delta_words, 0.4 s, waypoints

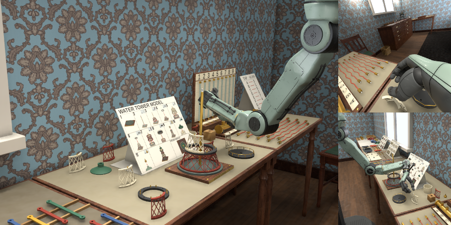R 345 464 1785, 18 69 70, 94 9 -33, 23, tips 20 35 148, 31 77 150, 8 77 150, -13 48 80. Base. Camera 1348, 0 22 98, 100 -1 0

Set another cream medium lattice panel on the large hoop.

R right 1 up 1 near 1 tipaway 0 open 1t500500500i500500500m500500500r500500500 B532500500
